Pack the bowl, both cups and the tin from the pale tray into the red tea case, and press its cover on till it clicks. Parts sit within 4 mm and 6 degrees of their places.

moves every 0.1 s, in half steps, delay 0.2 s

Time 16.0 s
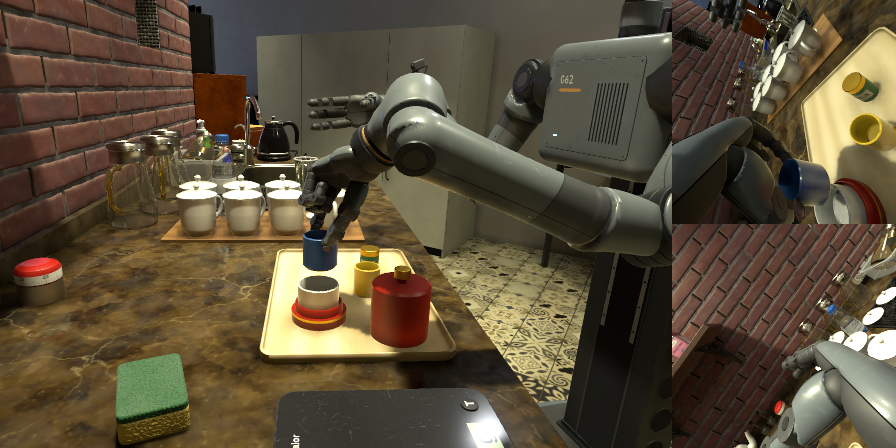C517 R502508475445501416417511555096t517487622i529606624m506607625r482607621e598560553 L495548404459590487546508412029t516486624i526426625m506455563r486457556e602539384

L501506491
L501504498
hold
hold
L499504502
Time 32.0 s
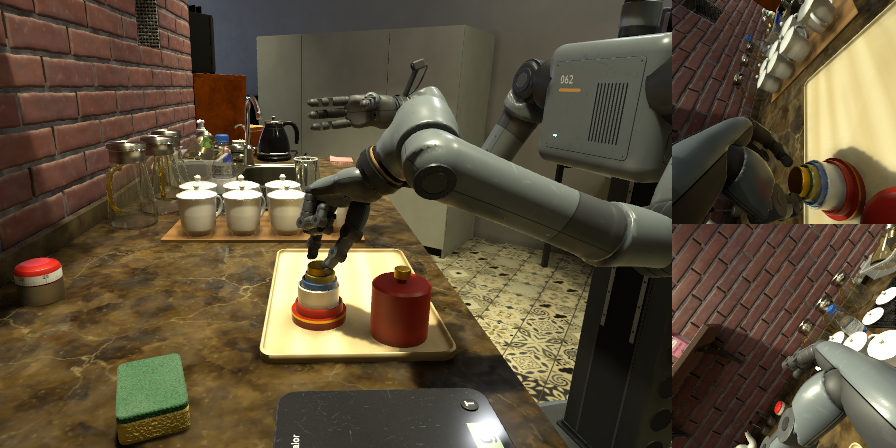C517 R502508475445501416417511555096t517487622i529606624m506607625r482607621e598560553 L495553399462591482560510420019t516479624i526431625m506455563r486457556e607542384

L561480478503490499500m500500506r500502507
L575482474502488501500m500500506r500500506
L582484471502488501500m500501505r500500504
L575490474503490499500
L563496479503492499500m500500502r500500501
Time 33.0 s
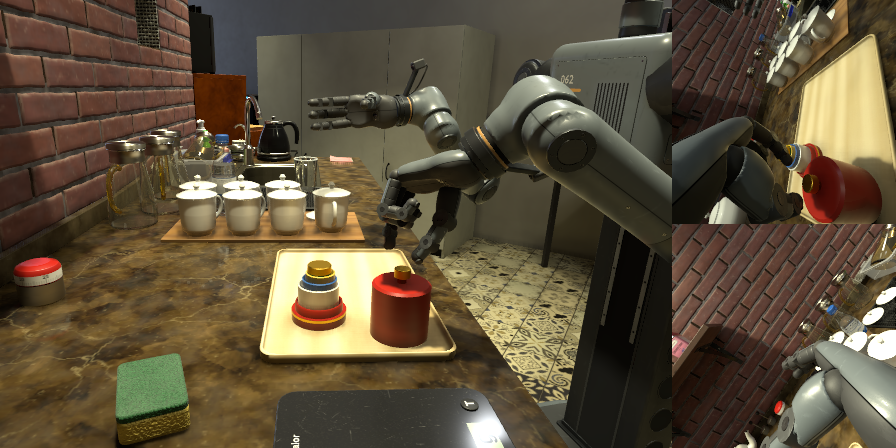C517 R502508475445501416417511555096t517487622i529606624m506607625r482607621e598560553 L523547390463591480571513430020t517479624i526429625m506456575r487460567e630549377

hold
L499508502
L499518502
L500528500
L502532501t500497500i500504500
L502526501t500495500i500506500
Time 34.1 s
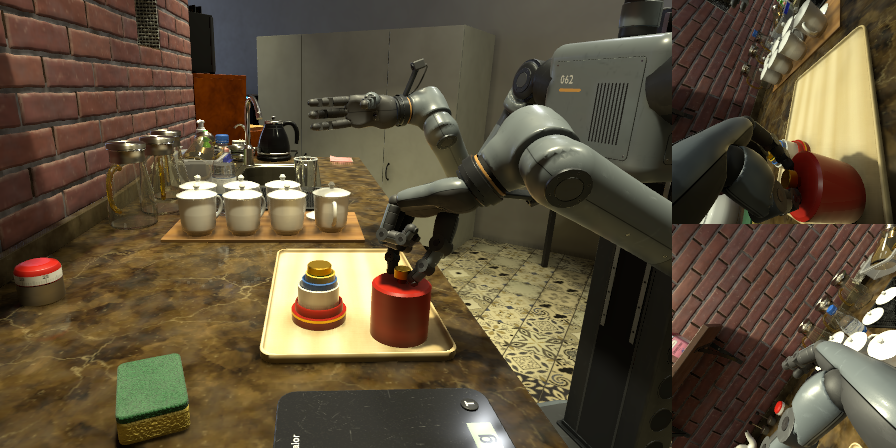C517 R502508475445501416417511555096t517487622i529606624m506607625r482607621e598560553 L523555390463591480571513430011t517474624i525436625m506456575r487460567e633552379

Lt500494498i499508497m500500499r500500499
Lt501486496i499514494m500500497r500500497
Lt502480494i498519492
Li499517493m500500497r500500497
L500496500t504480494i498518493m500500497r500500497
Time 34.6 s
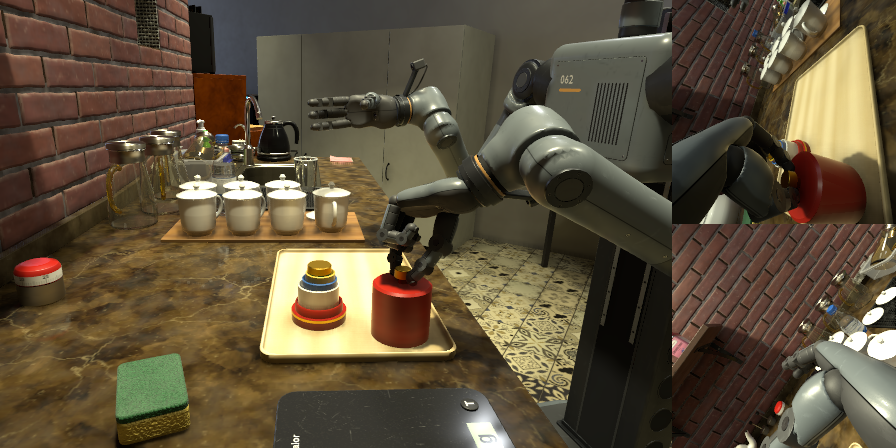C517 R502508475445501416417511555096t517487622i529606624m506607625r482607621e598560553 L523555390463591480571513430007t515472623i525441625m506456573r487460565e633552379

L500486500t505480494m500500497r500500497
L500472500m500500497r500500497
L497452501e476488493
L496436502501502498500t506481494m500500497r500499497e465482489
L487434506e457476487
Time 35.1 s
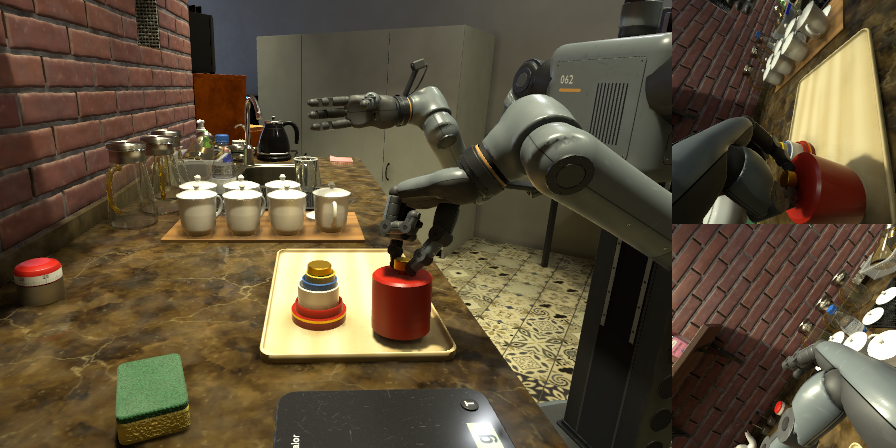C517 R502508475445501416417511555096t517487622i529606624m506607625r482607621e598560553 L523551389463591480571513430006t514471623i525441625m506456568r487460560e632551378

L477440508498502499500m500500497r500499498e453472489
L465450512
L455460518500502500500
L443472522502504501500i498519492m500499498r500499499
L431480523
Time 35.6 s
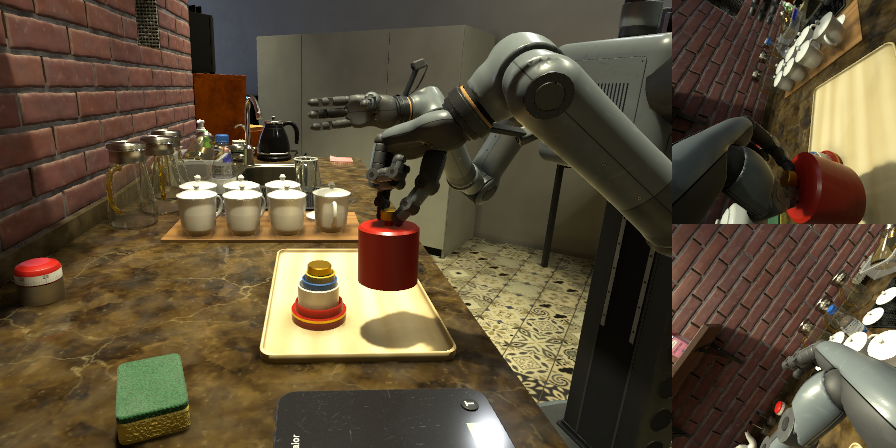C517 R503508475445501416417511555096t517487622i529606624m506607625r482607621e597560553 L516535392464591480569512429006t515471623i525440625m506456565r487459557e620544376

L424484528499502502500
L426490529499504502500
L445500519
L470508512
L488506505
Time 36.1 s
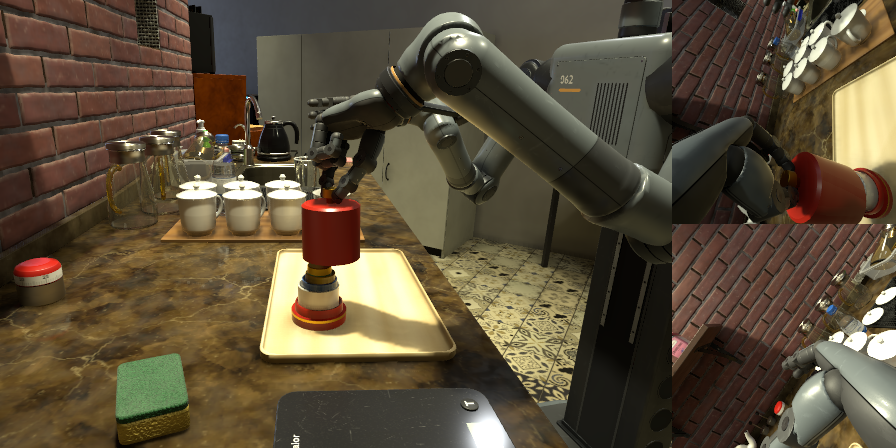C517 R502508475445501416417511555096t517487622i529606624m506607625r482607621e598560553 L497531399463591481567512427007t515471623i525440625m506455563r486458557e603536380

hold
hold
hold
L503506499502500501500
L504514500503500502500t506481494
L503526499503500502500
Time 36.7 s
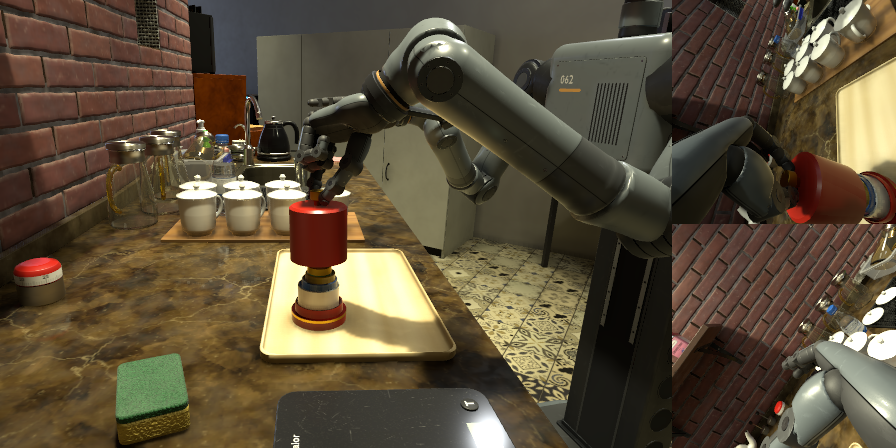C517 R502508475445501416417511555096t517487622i529606624m506607625r482607621e598560553 L495532400462591481567513427007t515471623i525440625m506455563r486458556e601535382

L503536499503500502500
L503546499
L500548500502500501500
L500544500
L502534501e509516512
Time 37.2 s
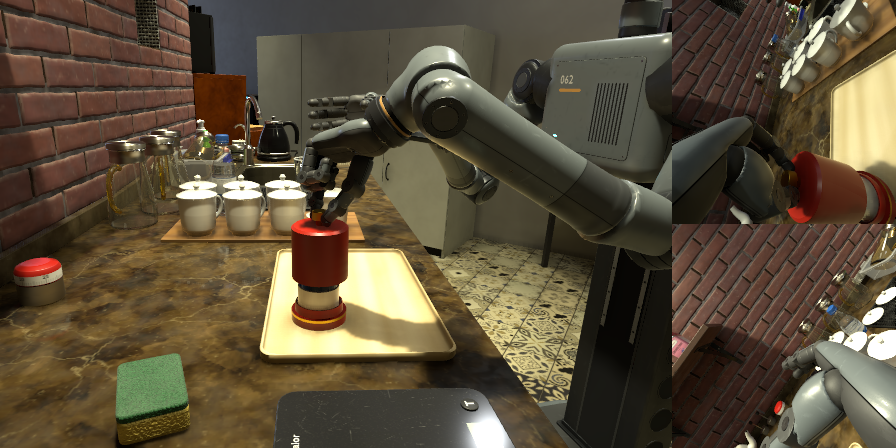C517 R502508475445501416417511555096t517487622i529606624m506607625r482607621e598560553 L495540400461591484567516427007t516471623i525440625m506455563r486458556e605539383

L502524501
L502520501
L500518500
L500512500
L500506500
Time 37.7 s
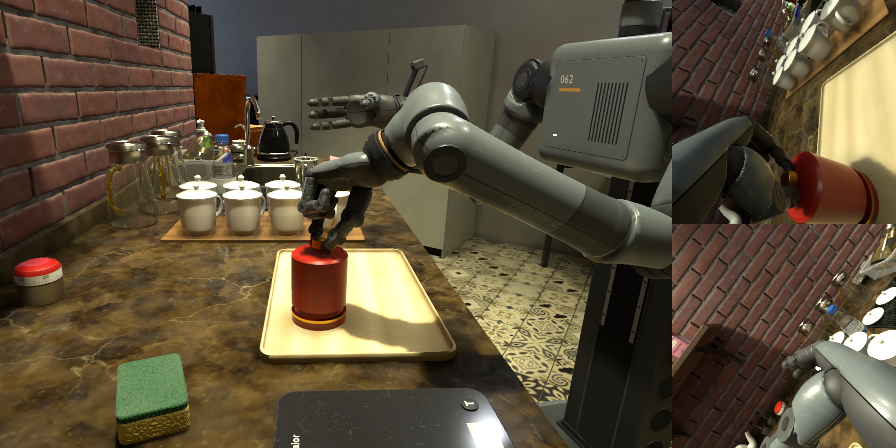C517 R502508475445501416417511555096t517487622i529606624m506607625r482607621e598560553 L495549400461591484567516427007t516471623i525440625m506455563r486458556e608543385

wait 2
L500504500
L500508500
L500514500
L500520500
L500526500
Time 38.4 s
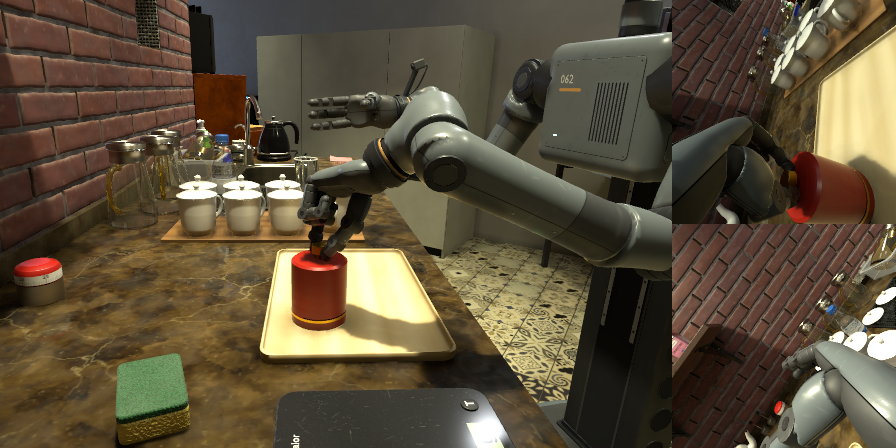C517 R503508475445501416417511555096t517487622i529606624m506607625r482607621e598560553 L495551400461591484567516427007t516471623i525440625m506455563r486458556e608544385

L500532500
L498536499t508481495
L497536498t504482495
L497536498
hold
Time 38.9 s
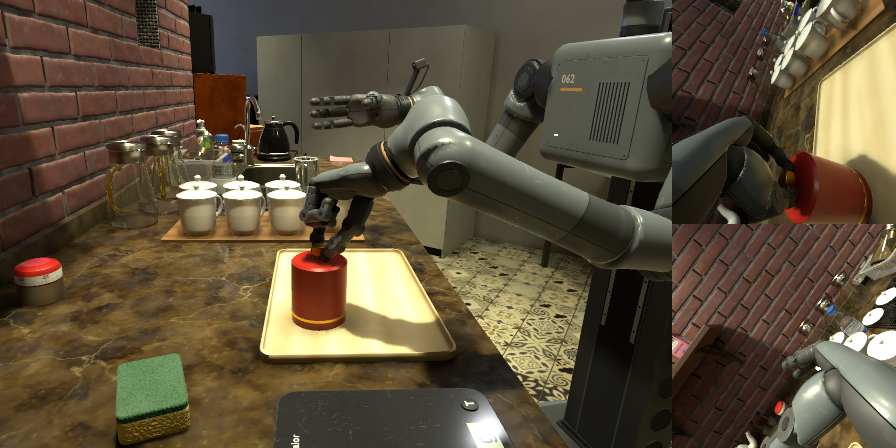C517 R503508475445501416417511554096t517487622i529606624m506607625r482607621e598559553 L496552400459590484567517428006t514470623i525440625m506455563r486458556e609544385

hold
L498530496
L497522498
L497514498
L497504498
L498500499
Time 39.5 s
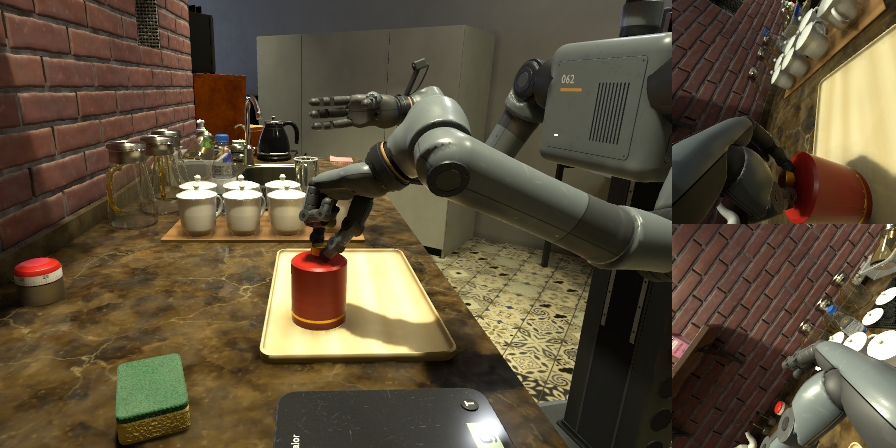C517 R503508475445501416417511555096t517487622i529606624m506607625r482607621e598560553 L495552400460590484567517428006t513470623i525441625m506455563r486458556e609545385

L498496499
L498494499
L498492499
hold
hold
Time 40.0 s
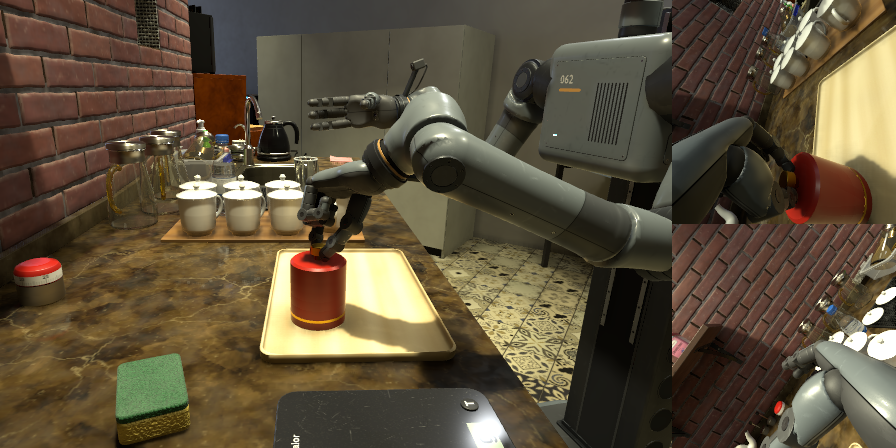C517 R502508475445501416417511555096t517487622i529606624m506607625r482607621e598560553 L495551400461591484567516427006t514471623i525441625m506455563r486458556e608544385

hold
L502498501
L502502501t503486496i499514494
Lt501495499i500505498
L502498501t500501500i500499500
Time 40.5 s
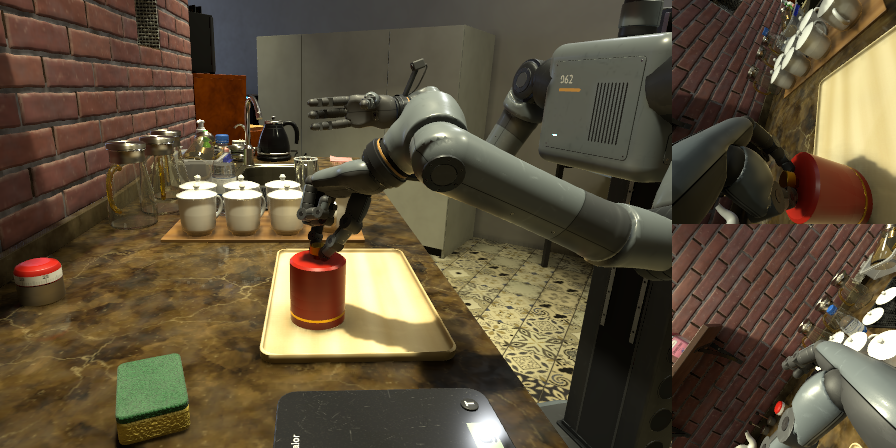C517 R502508475445501416417511555096t517487622i529606624m506607625r482607621e598560553 L495551400461591484567516427006t514471623i525441625m506455563r486458556e608544385

L502496501t500501500i500499500
L500494500
L500488500t501500500
L503476499t500504500i500496500
L504460500t502511500i501487500m500501505r500501504
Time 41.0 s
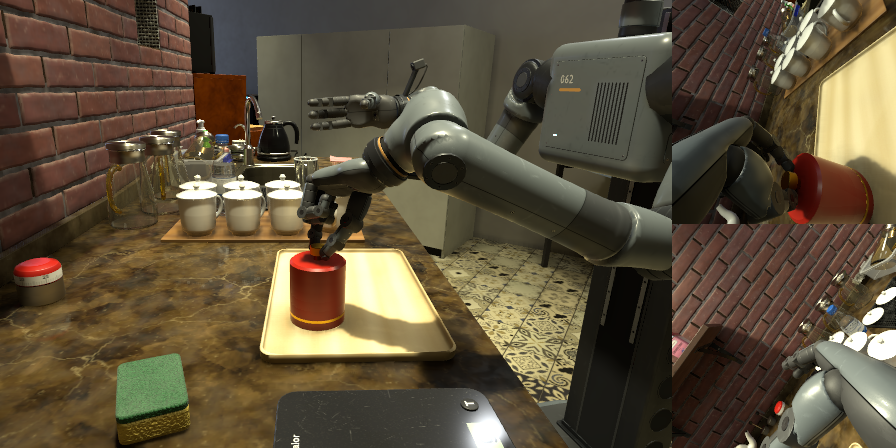C517 R502508475445501416417511555096t517487622i529606624m506607625r482607621e598560553 L495550400461591484567516427009t513473623i525439625m506455563r486458556e608543385

L508448502t502515500i501482500m500502507r500502506
L519450504t502512500m500501508r500502508
L530456504t502505500m500500506
L545464505m500499505r500500504e517508491
L559470509
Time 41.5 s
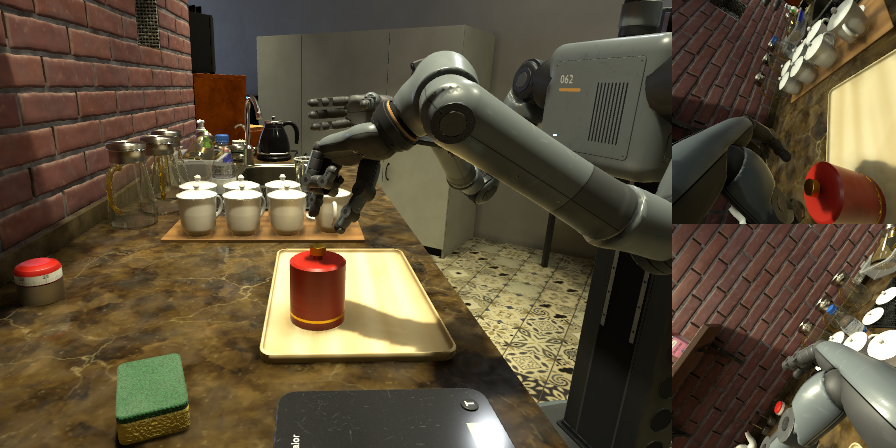C517 R502508475445501416417511555096t517487622i529606624m506607625r482607621e598560553 L497540400461591484567516427030t516486623i526422625m506457570r487460562e606540382

L567474511
L567476511
L552484507
L530492504
L512498503
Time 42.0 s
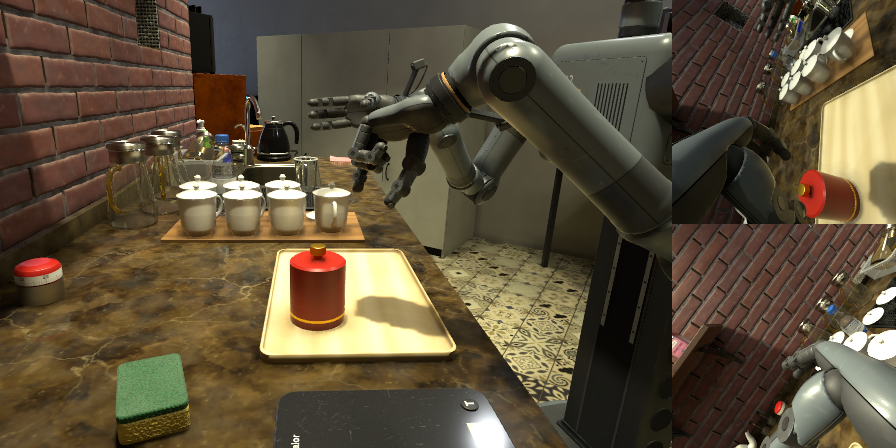C517 R503508475445501416417511554096t517487622i529606624m506607625r482607621e597560553 L513531402460590484567516427033t517487623i527420625m506456575r487460566e614543379

hold
L500500500
hold
hold
hold
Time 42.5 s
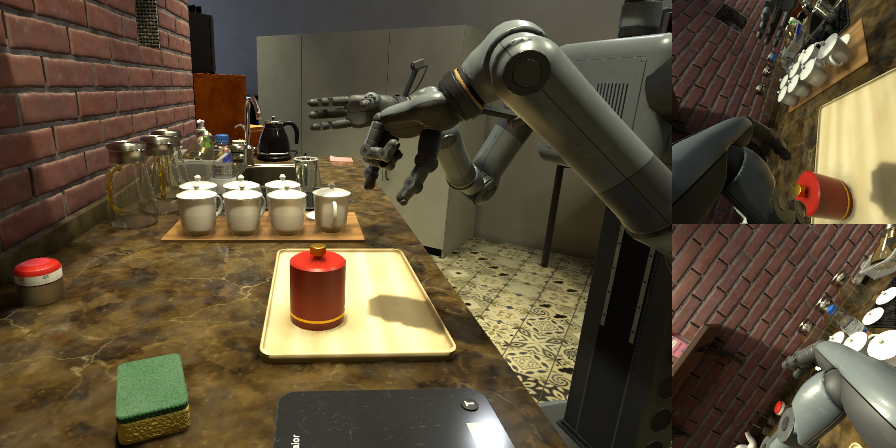C517 R502508475445501416417511555096t517487622i529606624m506607625r482607621e597560553 L517530403461591484567516427033t517487623i527420625m506456575r487460566e616544378

hold
hold
hold
hold
hold
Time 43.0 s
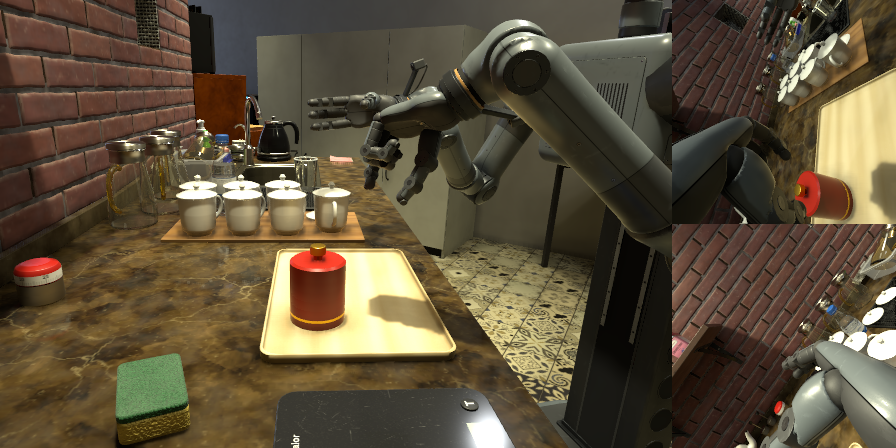C517 R502508475445501416417511555096t517487622i529606624m506607625r482607621e597560553 L517530403461591484567516427033t517487623i527420625m506456575r487460566e616544378

done
